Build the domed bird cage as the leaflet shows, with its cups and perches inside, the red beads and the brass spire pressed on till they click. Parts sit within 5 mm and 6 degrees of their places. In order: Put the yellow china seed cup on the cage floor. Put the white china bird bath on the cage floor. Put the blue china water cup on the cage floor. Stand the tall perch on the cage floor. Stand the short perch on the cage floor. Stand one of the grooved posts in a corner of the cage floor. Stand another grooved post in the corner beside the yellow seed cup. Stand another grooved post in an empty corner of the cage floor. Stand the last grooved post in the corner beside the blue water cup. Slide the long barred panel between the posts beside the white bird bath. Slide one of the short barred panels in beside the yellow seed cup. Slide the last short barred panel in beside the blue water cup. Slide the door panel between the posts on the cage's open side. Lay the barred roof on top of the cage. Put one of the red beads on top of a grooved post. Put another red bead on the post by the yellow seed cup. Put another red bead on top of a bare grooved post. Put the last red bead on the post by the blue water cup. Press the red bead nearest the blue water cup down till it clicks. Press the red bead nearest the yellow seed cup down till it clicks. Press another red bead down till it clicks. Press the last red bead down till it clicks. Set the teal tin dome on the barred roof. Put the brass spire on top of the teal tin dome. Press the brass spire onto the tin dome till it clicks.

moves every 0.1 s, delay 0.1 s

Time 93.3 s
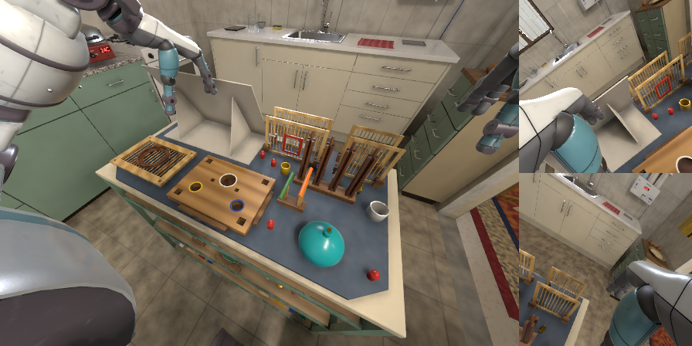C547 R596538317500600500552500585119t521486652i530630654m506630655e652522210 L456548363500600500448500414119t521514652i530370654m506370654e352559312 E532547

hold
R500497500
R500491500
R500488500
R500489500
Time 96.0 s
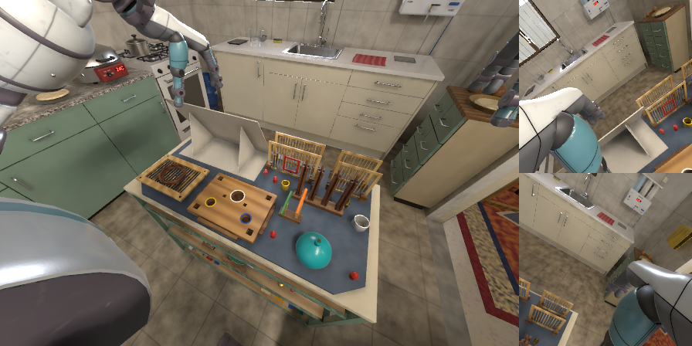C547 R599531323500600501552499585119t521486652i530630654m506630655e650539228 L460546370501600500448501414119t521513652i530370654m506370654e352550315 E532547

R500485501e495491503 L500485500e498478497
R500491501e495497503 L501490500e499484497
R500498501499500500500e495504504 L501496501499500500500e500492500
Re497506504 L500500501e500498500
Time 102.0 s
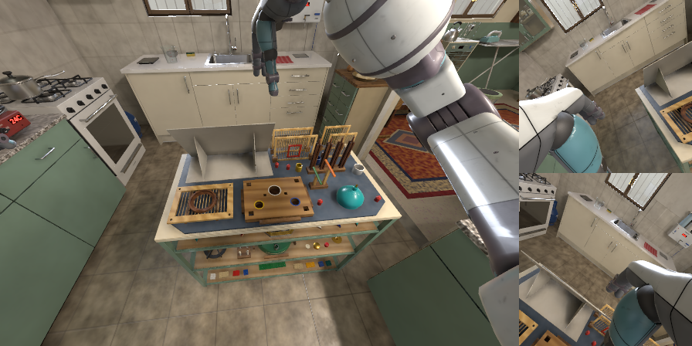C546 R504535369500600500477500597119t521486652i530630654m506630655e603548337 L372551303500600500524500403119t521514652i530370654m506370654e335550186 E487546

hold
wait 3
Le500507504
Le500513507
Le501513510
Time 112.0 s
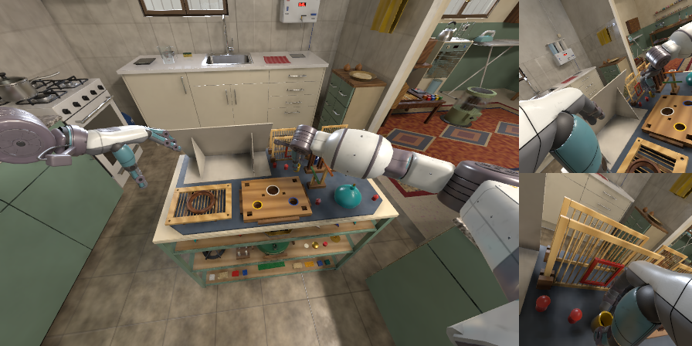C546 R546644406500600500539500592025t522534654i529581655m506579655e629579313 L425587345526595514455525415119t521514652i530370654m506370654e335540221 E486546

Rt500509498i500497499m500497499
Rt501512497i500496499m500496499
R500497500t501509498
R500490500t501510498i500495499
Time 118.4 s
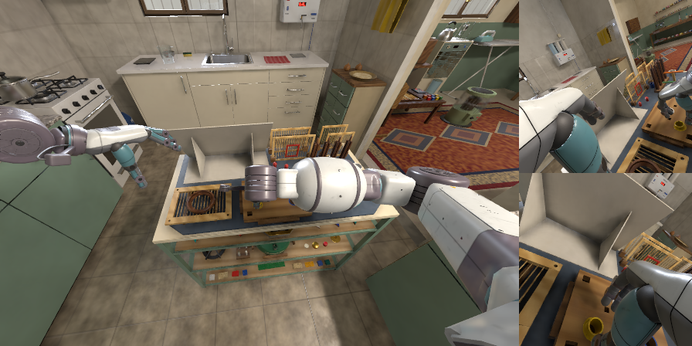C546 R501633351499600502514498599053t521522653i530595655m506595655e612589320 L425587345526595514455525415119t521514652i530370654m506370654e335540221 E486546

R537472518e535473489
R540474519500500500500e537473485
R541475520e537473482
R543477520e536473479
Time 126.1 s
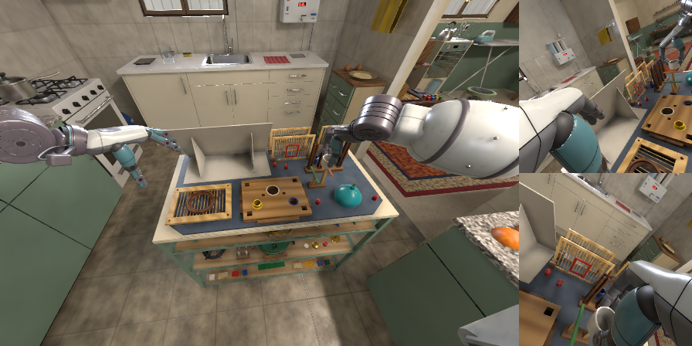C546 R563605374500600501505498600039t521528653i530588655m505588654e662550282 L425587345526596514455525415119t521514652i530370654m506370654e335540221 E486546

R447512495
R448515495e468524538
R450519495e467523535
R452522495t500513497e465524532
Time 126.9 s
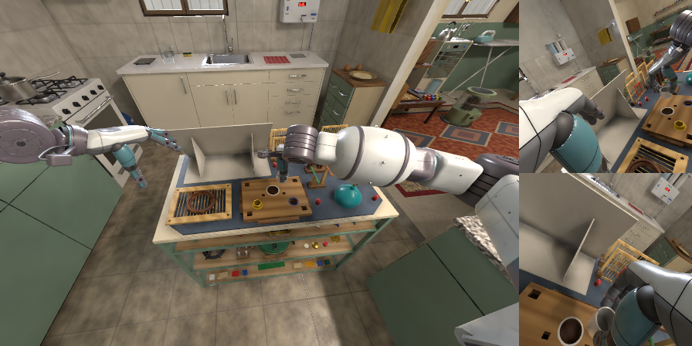C546 R521623369500600501505499600039t521528653i530588655m505588654e634573312 L425587345526596514455525414119t521514652i530370654m506370654e335540221 E486546

R482530498
R494524499
R500513499
hold
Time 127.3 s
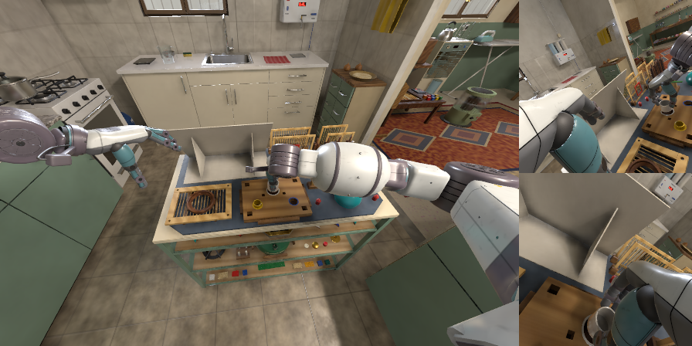C546 R514635369501600501505499600039t521528653i530588655m505588654e626581315 L425587345526595514455525415119t521514652i530370654m506370654e335540221 E486546

hold
hold
R500504500
R500508500501500499500
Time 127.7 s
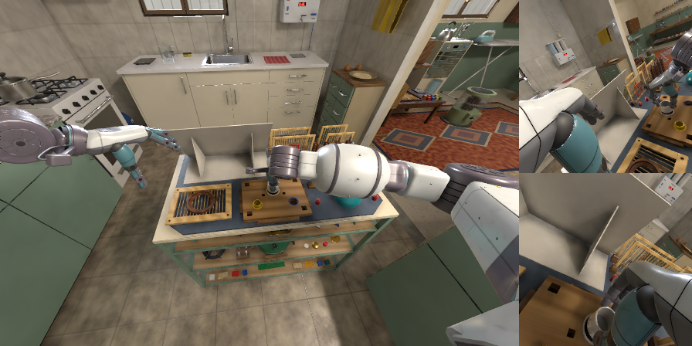C546 R514635369500600502505498600039t521528653i530588655m505588654e626581315 L425587345526595514455525415119t521514652i530370654m506370654e335540221 E486546

R500509500
R500508500
R500506500
hold
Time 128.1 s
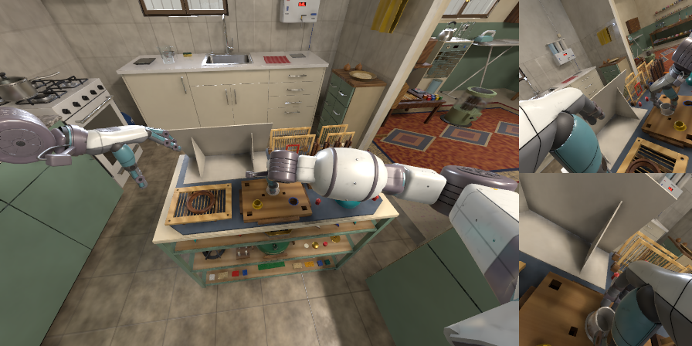C546 R514639369501600502506497600039t521528653i530588655m505588654e625583314 L425587345526595514455525415119t521514652i530370654m506370654e335540221 E486546

hold
hold
R501506500t501513498m501495498
R501512500
R500510500499500500500
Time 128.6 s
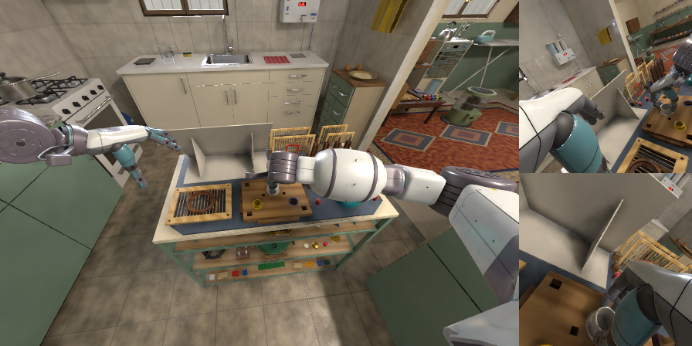C546 R514640369501600503505497600039t521528653i530588655m505588654e626584314 L425587345526595514455525415119t521514652i530370654m506370654e335540221 E486546

R500503500
hold
hold
Rt501510498i500493498m500497499
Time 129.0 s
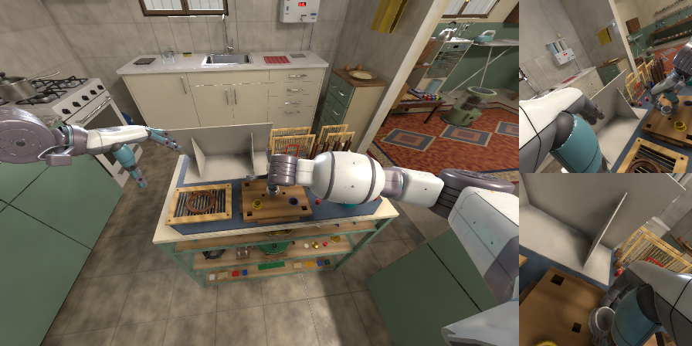C546 R514643369501600502505498600039t521528653i530588654m506588654e625585313 L425587345526595514455525415119t521514652i530370654m506370654e335540221 E486546

Rt500503500i500498500m500499500
Rt500499500i500501500m500501500
hold
R500501500t500499500i500501500m500501500
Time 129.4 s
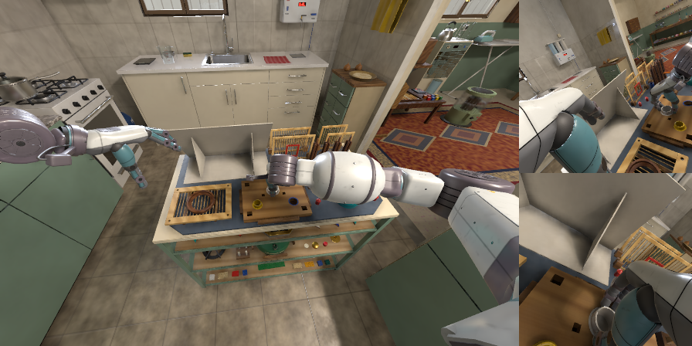C546 R514643369501600502505498600042t521527653i530589655m505589654e625585313 L425587345526595514455525415119t521514652i530370654m506370654e335540221 E486546

Ri500501500m500501500
Rt500497500i500503500m500503500
Rt501492500i500507500m500507500
Rt501491500
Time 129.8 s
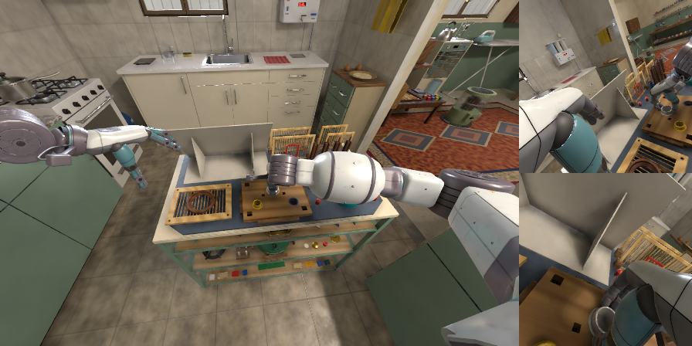C546 R514643369501600502505498600046t520525653i530591655m505592654e625585313 L425587345526595514455525415119t521514652i530370654m506370654e335540221 E486546

Rt501492500m500503500
Ri500501500
hold
hold
hold
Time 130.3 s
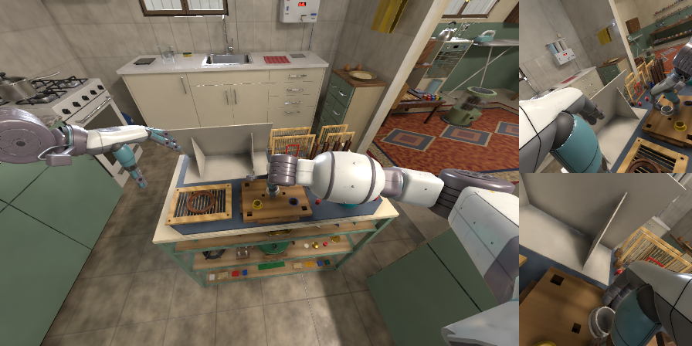C546 R514643369501600502505498600059t521517653i530596655m505596654e625585313 L425587345526595514455525415119t521514652i530370654m506370654e335540221 E486546

R500499500t501500500e501496501
R500495500e501494502
R500490500t500501500
R500489500t499502500
R500490500
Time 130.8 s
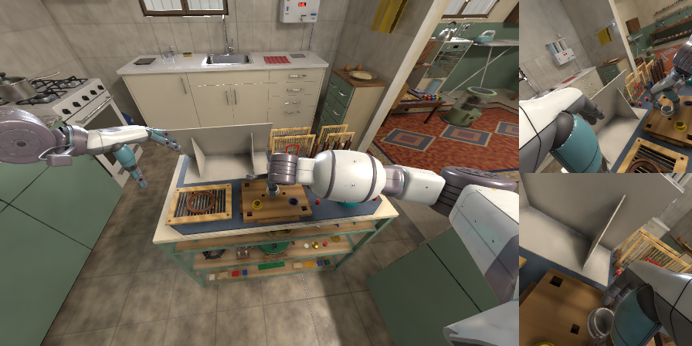C546 R514641369501600502505498600059t522517653i530596655m505596654e626583314 L425587345526595514455525415119t521514652i530370654m506370654e335540221 E486546

R500494500
Rt500501500
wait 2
Rt500500501i500502500m500499500
Rt500493502i498510502m500489496
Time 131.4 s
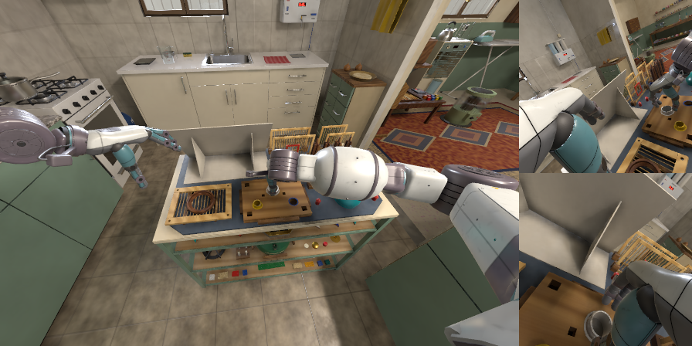C546 R515638369501600502505498600057t521519653i530596655m505596654e626582314 L425587345526595514455525415119t521514652i530370654m506370654e335540221 E486546

Rt500481501i495521501m501469476
Rt500473499i493527498m503462452
Rt500475497i494521496m503476454
Rm502490471
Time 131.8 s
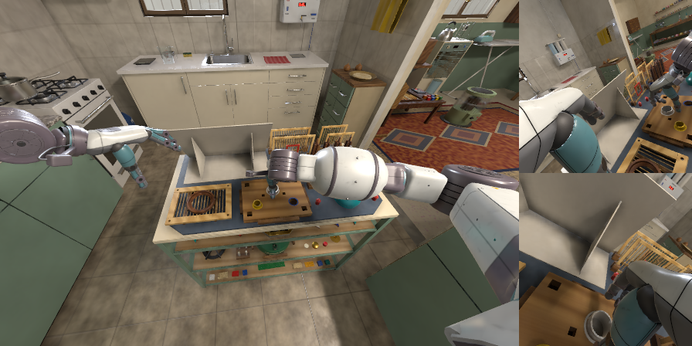C546 R514638369501600502505498600070t521501655i525618656m507563627e626582314 L425587345526595514455525415119t521514652i530370654m506370654e335540221 E486546

Rm500499487
Rm500498492
Rm500500495
hold
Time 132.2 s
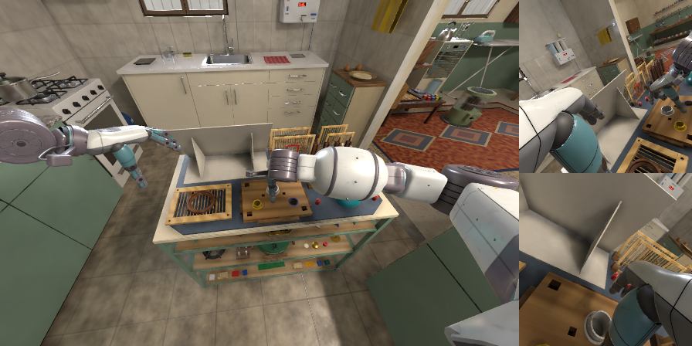C546 R514638369501600502505498600085t521486652i522629652m508555595e626582314 L425587345526595514455525415119t521514652i530370654m506370654e335540221 E486546

hold
R500498500i500498501
R500489501500501500500t500504501i499489502
R501478501500503500500t500507502i499486502
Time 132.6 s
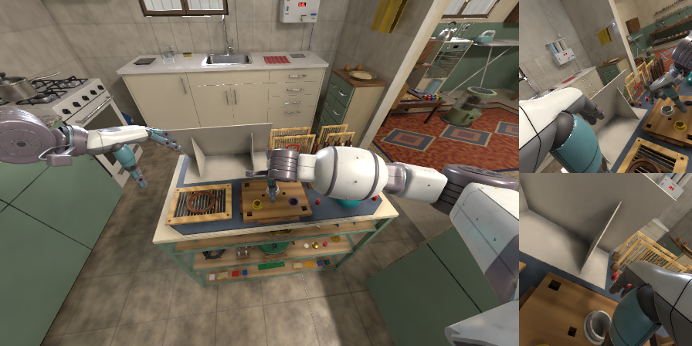C546 R515637369501600502506498600085t521486652i522628653m508555593e626582314 L425587345526595514455525415119t521514652i530370654m506370654e335540221 E486546

R502464504500508500500t500510501i500486501e496488510
R505454507500513500500t500510500i500489500e491485514
R509452512500516500500t500511500i500489500e490485514
R513454517500518500500t500510500i500489500e490486513
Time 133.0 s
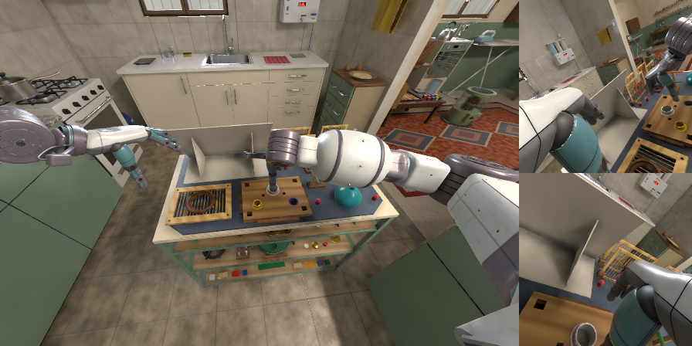C546 R516621371501600502520498598063t521499653i521609655m508555593e624578318 L425587345526595514455525415119t521514652i530370654m506370654e335540221 E486546

R518462524500518500500t500510500i500490500e491487511
R522470529499518500500t500511500i500490500e493488509
R525477531499518499500t500511500i501490500e495490507
R528481532500518499500t500511500i500495500e497489506
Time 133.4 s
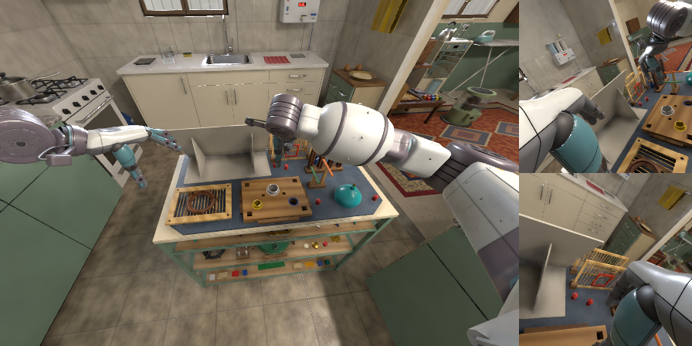C546 R524606381500600501545499589043t521512653i521596655m508555593e621572322 L425587345526596514455525415119t521514652i530370654m506370654e335540221 E486546

R530487531500518499500t500510500i500496500e502478506
R531489530501519500500t500499500i500499500e505468506
R532491529501519500500t500501499i501493499m500500499e505467505
R533495528500518500500t500501500i500499500m500499500e503475503
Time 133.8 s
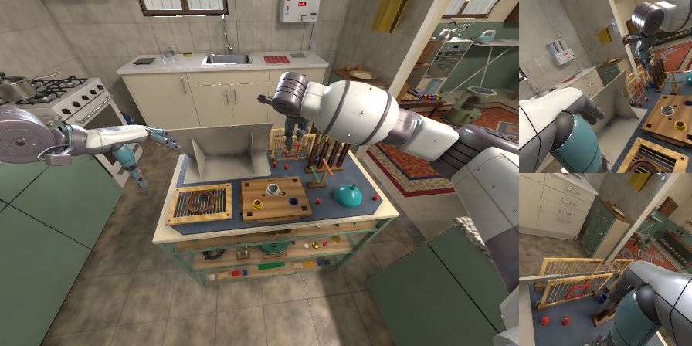C546 R537600394500600501568499574033t521519653i522591655m509555593e621563324 L425587345526595514455525415119t521514652i530370654m506370654e335540221 E486546

R535499528500517500500t500505500m500500501e502479502
R536502528500518500500t500505500m500500501e501483502
R536507527500518499500t500503500i500497500m500501500e499493502
R536512525501518499500t500507499i501491499m500500497e497501502
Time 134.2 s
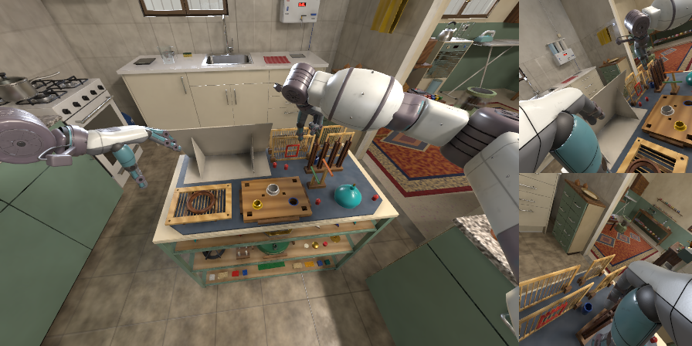C546 R552600407500600500585500553028t521524653i522590655m509554593e623554326 L425587345526596514455525415119t521514652i530370654m506370654e335540221 E486546

R535519524501517500500t500502500i500501500m500500499e497507501
R534527522501517500500i500504500m500500501e496511501
R529536518500517500500e492515503
R523543514500516500500t500499500e490518503
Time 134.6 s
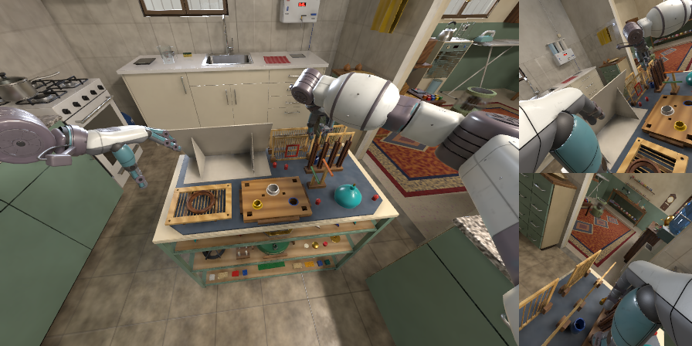C546 R567610417500600500596501529025t521527653i522590655m509554593e621556326 L425587345526596514455525415119t521514652i530370654m506370654e335540221 E486546

R514547509501512499500e489519503
R508546505501508499500e491519501
R503537502e494516500
R500525500501501500500e497511499
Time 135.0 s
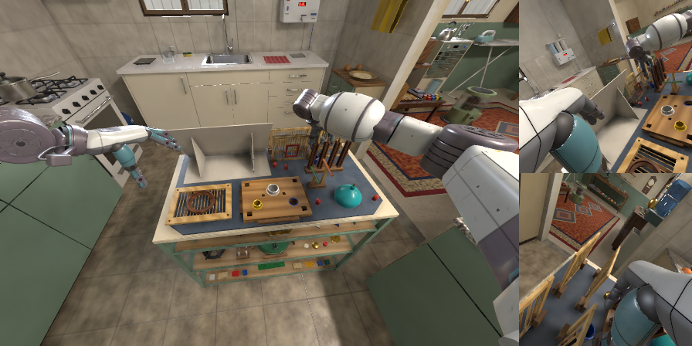C546 R573629420500600499599500513026t521526653i522591655m509555593e617563327 L425587345526596514455525415119t521514652i530370654m506370654e335540221 E486546

R500513499
hold
hold
hold
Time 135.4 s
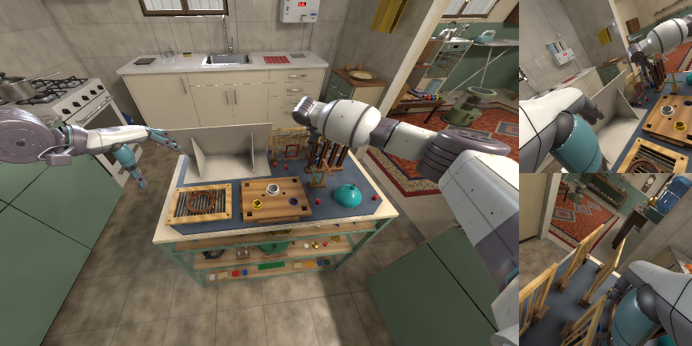C546 R573634420500600500599500512026t521526653i522591655m509555593e616566327 L425587345526595514455525415119t521514652i530370654m506370654e335540221 E486546

R499511500
R499521500
R499525499
R499520500
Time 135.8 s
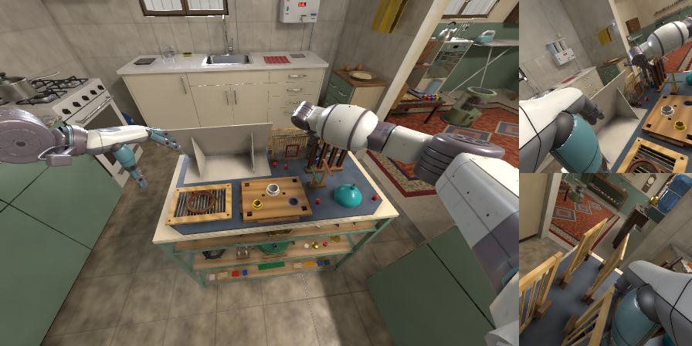C546 R573640420500600500599500512026t521526653i522591655m509555593e616569327 L425587345526595514455525415119t521514652i530370654m506370654e335540221 E486546

R499512500
hold
R500499500500500500500
hold
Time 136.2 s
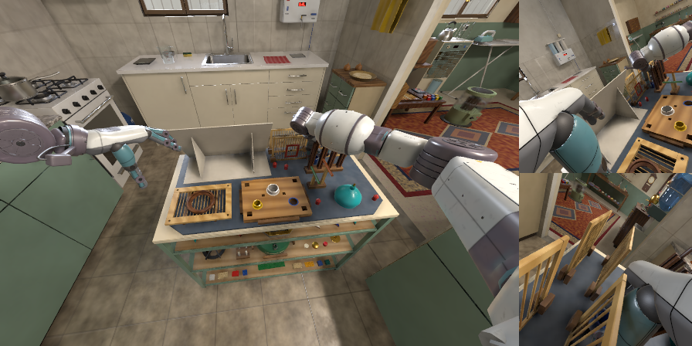C546 R573644420500600500599500512026t521526653i522591655m509555593e615571327 L425587345526595514455525415119t521514652i530370654m506370654e335540221 E486546

R500500500
hold
Rt500503500i500497500
Rt500505500i500496500
Ri500496500
Rt500504500i500496500
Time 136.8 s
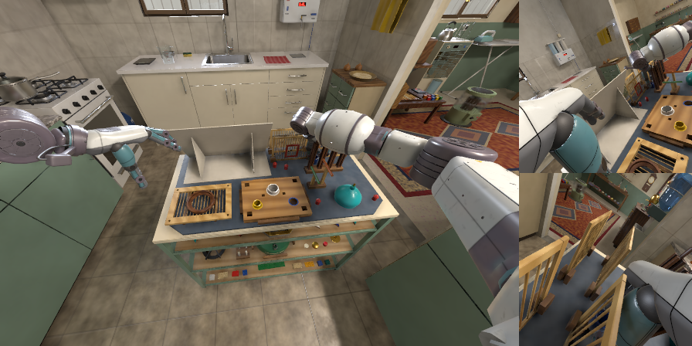C546 R573644420500600500599500512023t521528653i522588655m509555593e614571327 L425587345526595514455525415119t521514652i530370654m506370654e335540221 E486546

Rt500503500i500496500
Rt500503500i500496500
Rt500503500i501496500
Rt500503500i501495500
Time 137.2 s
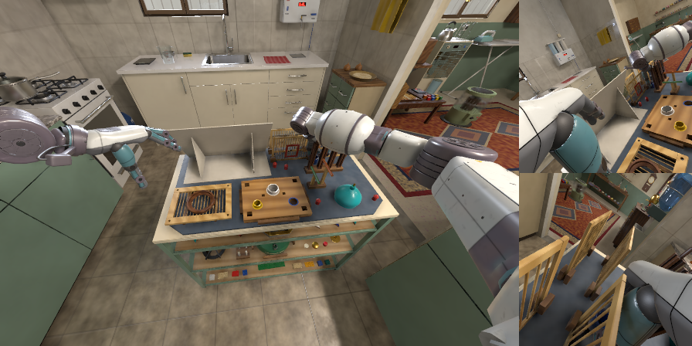C546 R573644420500600500599500512016t522533653i523584655m509555593e614571327 L425587345526595514455525415119t521514652i530370654m506370654e335540221 E486546

Rt500501500i500498500
Rt500506499i500494499m500500497
Rt501511497i501490497m500499496
Rt501512497i502489497m500499496
